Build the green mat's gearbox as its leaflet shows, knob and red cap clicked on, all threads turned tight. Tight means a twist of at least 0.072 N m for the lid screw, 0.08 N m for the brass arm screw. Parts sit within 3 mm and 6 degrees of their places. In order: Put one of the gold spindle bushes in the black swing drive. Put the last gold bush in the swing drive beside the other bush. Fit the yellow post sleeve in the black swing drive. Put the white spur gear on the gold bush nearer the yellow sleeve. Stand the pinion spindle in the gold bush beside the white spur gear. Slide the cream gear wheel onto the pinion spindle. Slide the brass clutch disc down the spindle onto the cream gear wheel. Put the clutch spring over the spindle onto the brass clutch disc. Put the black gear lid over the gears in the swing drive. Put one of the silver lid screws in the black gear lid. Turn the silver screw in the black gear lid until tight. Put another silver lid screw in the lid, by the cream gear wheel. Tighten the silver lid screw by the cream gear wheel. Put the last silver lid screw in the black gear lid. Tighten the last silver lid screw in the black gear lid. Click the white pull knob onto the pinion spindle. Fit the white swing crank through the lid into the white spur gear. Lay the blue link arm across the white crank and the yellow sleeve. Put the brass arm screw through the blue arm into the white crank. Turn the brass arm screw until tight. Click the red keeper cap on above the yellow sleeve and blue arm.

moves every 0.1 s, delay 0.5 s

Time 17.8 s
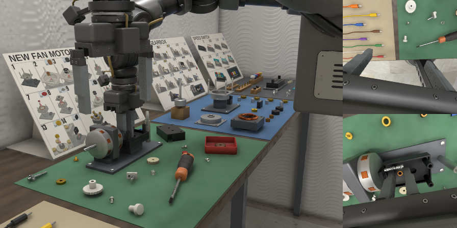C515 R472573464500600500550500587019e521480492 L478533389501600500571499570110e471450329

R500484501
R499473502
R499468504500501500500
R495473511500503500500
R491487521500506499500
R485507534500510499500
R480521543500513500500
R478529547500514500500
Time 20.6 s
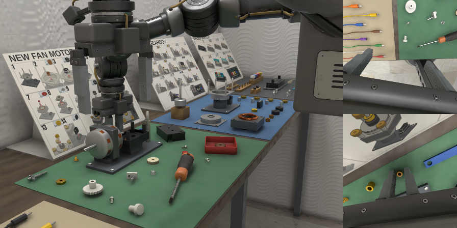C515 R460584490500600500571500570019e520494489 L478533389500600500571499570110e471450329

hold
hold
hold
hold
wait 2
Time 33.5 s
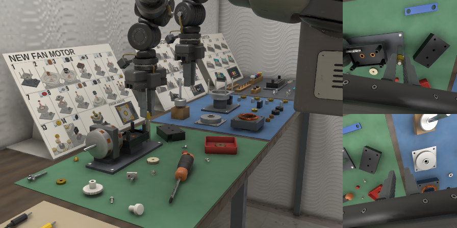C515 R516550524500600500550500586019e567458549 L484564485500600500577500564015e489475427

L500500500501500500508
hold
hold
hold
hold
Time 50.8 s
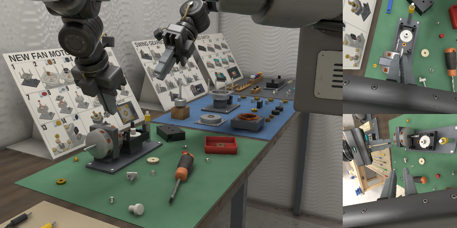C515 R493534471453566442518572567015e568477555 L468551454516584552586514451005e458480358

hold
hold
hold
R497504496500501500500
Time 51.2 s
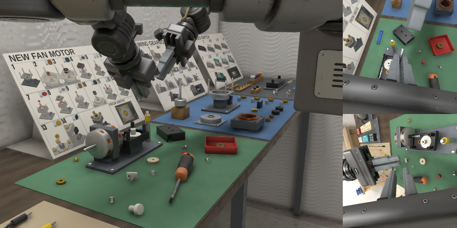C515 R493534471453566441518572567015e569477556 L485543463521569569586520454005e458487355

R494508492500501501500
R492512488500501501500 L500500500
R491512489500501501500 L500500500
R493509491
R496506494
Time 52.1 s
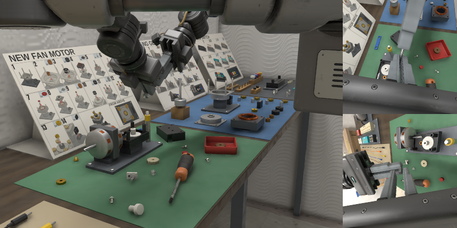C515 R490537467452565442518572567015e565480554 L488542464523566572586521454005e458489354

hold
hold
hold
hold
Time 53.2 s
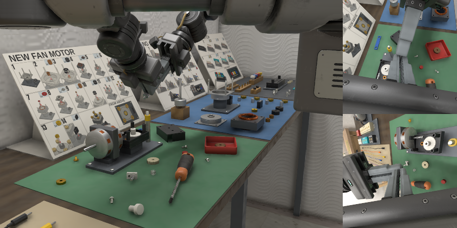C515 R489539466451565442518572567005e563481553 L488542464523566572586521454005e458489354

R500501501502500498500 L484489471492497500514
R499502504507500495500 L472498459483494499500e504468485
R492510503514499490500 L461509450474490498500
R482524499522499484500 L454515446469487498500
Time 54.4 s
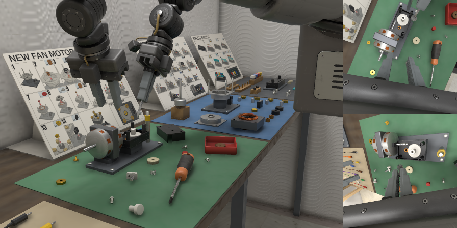C515 R481551465474591467531540586005e541469530 L464545435511593536595501470030e460471349

L498500497498499501500
hold
R500500500
R500501500
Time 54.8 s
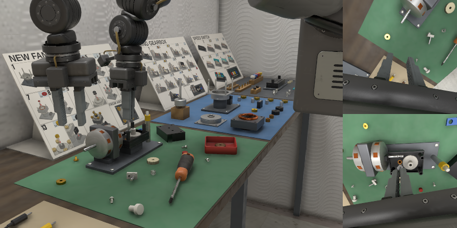C515 R473561464497600496535505594005e524468497 L449550418502600505599499488030e461463357

R500503500
R500504500
R500504500
R500504500
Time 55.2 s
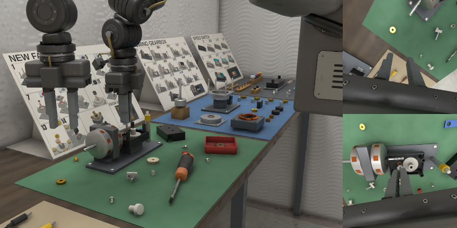C515 R472562464500600500534500594005e523469492 L447550415500600500600500491030e462461359

R501504500
R500506500
R500500500
hold
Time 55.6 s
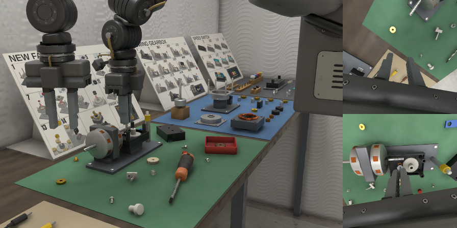C515 R472563464500600500534500594005e523470492 L447550415500600500600500491030e462461359

hold
hold
hold
hold
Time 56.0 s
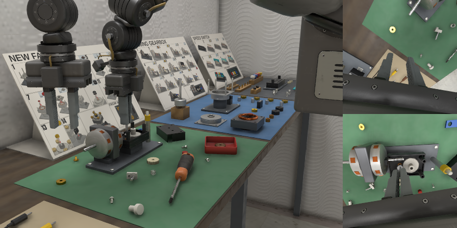C515 R472563464500600500534500594005e523470492 L448550415500600500600500491030e462461359

hold
hold
hold
R501499500
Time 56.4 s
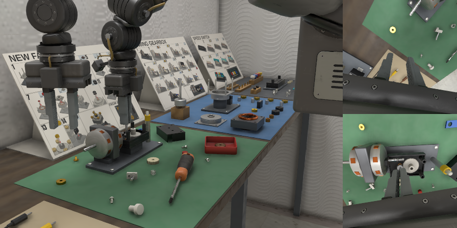C515 R472563464500600500534500594005e523470492 L447550416500600500600500491030e462461359

R501498500
hold
R500499500
hold
R500501500
R500502500
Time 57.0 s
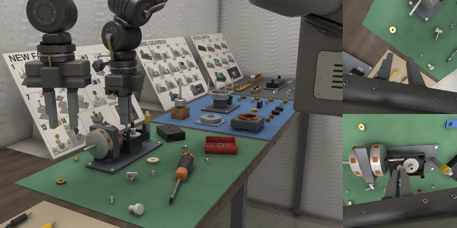C515 R472563464500600500534500594005e523470492 L447550415500600500600500491030e462461359

hold
R500502500
hold
R500504500
R501504499
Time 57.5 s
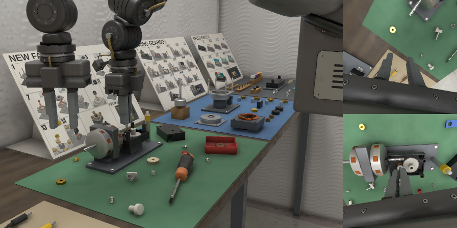C515 R472563464500600500534500594005e523470492 L447550415500600500600500491030e462461359

R501504499
R501504499
R501503500500500500500
hold
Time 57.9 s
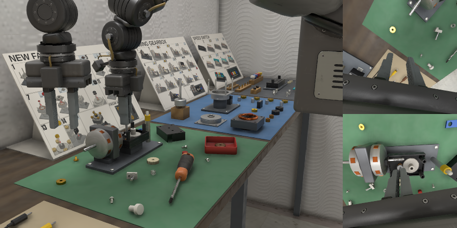C515 R472563464500600500534500594005e523470491 L447550415500600500600500491030e462461359

hold
hold
R500501500
R500499500
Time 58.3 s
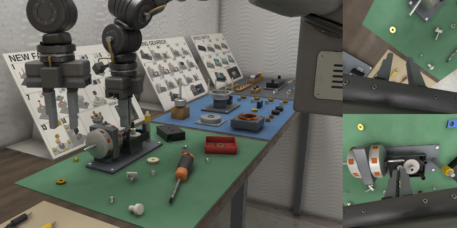C515 R472565464500600500534500594005e522471491 L447550416500600500600500491030e462461359

R500498500
hold
R500499500
R500500500
R500501500
R500502500
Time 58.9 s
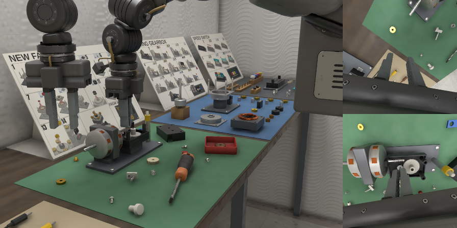C515 R472565464500600500534500594005e522471491 L447550415500600500600500491030e462461359

hold
R500502500
hold
hold
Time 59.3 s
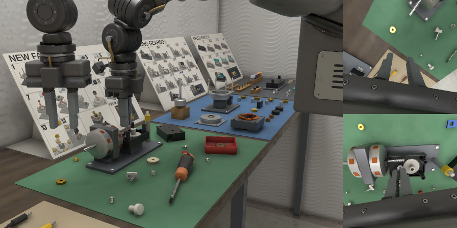C515 R472564463500600500534500594005e522471491 L447550415500600500600500491030e462461359

hold
R500501500
R500499500
R501498500
hold
R501499500
R501500500
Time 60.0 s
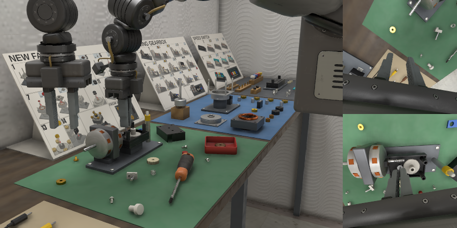C515 R472565464500600500534500594005e522471491 L447550415500600500600500491030e462461359

R501501500
R501502500
hold
R501502500
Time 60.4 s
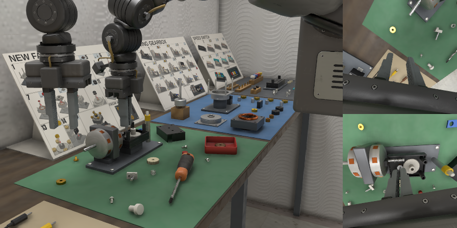C515 R472564464500600500534500594005e522471491 L447550415500600500600500491030e462461359

hold
hold
hold
R501500500
R501498500
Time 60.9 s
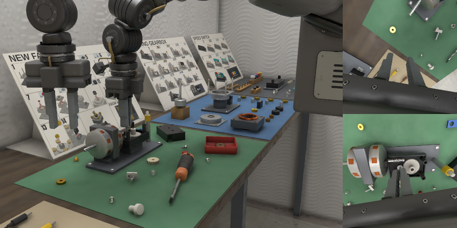C515 R472565464500600500534500594005e522471492 L447550415500600500600500491030e462461359

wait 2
R500500499
hold
R500501500
R501502500
R501502500
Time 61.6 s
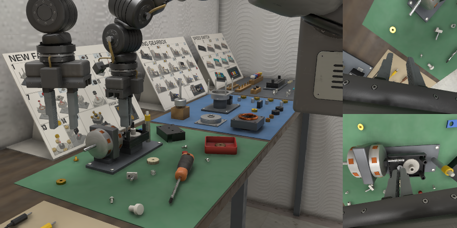C515 R472565464500600500534500594005e523471492 L447550416500600500600500491030e462461359

R501502500
hold
hold
hold
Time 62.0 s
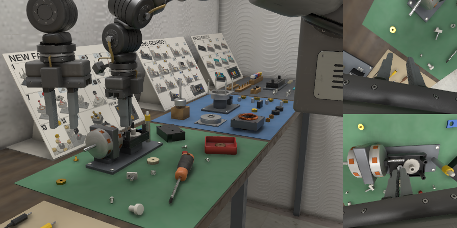C515 R472565463500600500534500594005e522471491 L447550415500600500600500491030e462461359

R501500500
R501499500
R501498500
hold
R501499500
R501501500
hold
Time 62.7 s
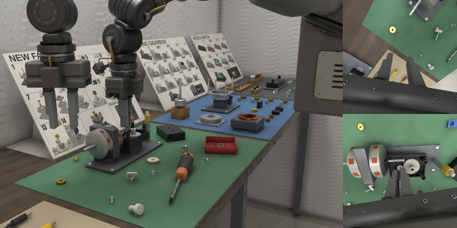C515 R472565463500600500534500594005e522471492 L447550415500600500600500491030e462461359

R501502500
R501502500
hold
hold
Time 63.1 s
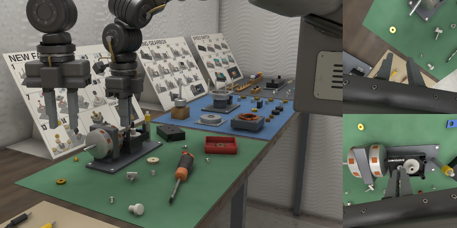C515 R472564464500600500534500594005e523471492 L447550415500600500600500491030e462461359

hold
hold
R501500500
R501499500
R500498499
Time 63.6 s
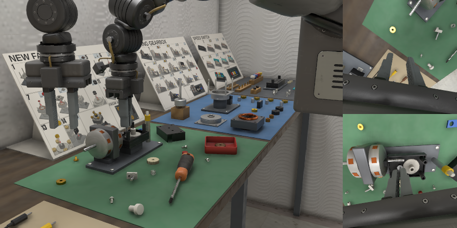C515 R472565464499600500534500594005e522471492 L447550415500600500600500491030e462461359

hold
R500499499
R501501500
R501502500
R501502500
hold
R501502500
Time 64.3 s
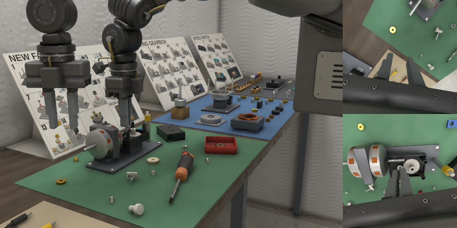C515 R472564463500600500534500594005e522471491 L447550416500600500600500491030e462461359

hold
hold
hold
R501500500
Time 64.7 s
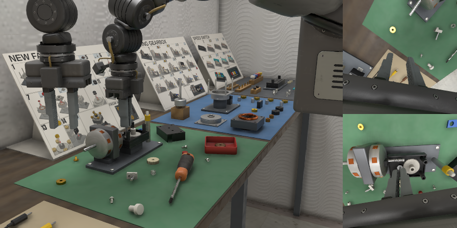C515 R472565463500600500534500594005e522471492 L447550415500600500600500491030e462461359

R500499500
R500498500
hold
R500499500
R500501500
R500502500
R500502500
R500502500
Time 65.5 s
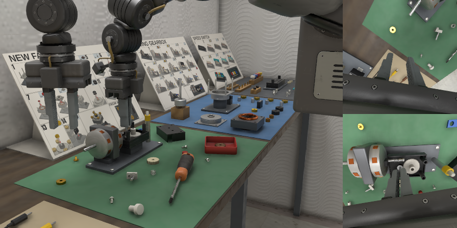C515 R472565463500600500534500594005e522471492 L447550416500600500600500491030e462461359

hold
hold
hold
hold
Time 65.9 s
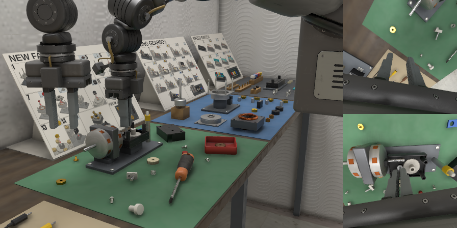C515 R472565463500600500534500594005e522471491 L447550415500600500600500491030e462461359

R500500500
R500499500
R501498500
R502499500
hold
R502501500
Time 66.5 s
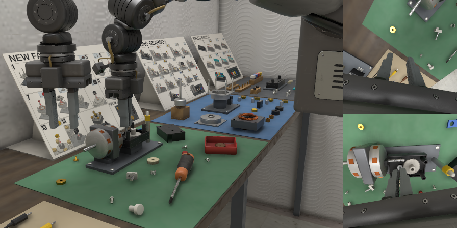C515 R472565463500600500534500594005e522472491 L447550415500600500600500491030e462461359

hold
R501502500
R501502500
R501502500
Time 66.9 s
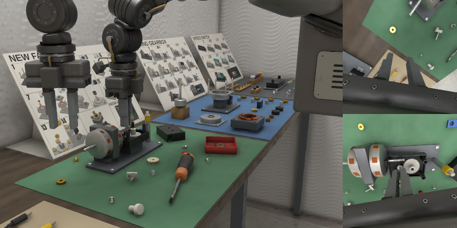C515 R472564463500600500534500594005e522471492 L447550415500600500600500491030e462461359

hold
hold
R500500500500500500500
hold
hold
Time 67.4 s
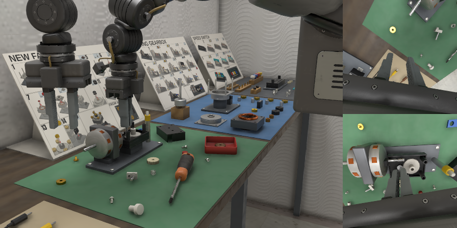C515 R472565463500600500534500594005e522471492 L447550415500600500600500491030e462461359

hold
R500500500500500500510
R500500500500500500508
hold
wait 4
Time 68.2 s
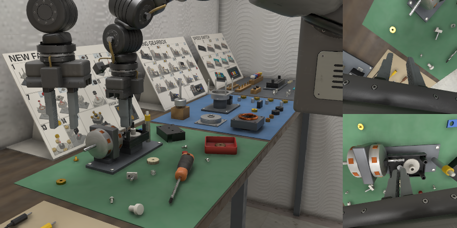C515 R472565463499600500534500594005e522471492 L447550415500600500600500491030e462461359

hold
R501492500
R502484499500500500526
R505479497500499500500
R510484494500496499500
R519501488500492499500
R527522482500488500500
R533536478499486500500
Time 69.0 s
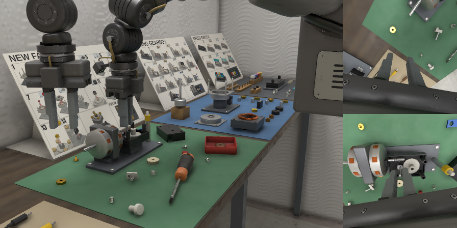C515 R472563463499600500534500594013e523471492 L447550415500600500600500491030e462461359

R533539478499486500500
R526531483500489500500
R519521488500492500500
R509510494
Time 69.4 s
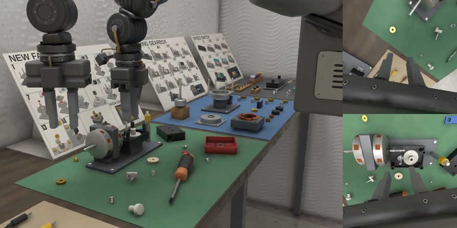C515 R477560460500600501528499596039e524466493 L447550415500600500600500491030e462461359

R504504498
hold
hold
hold
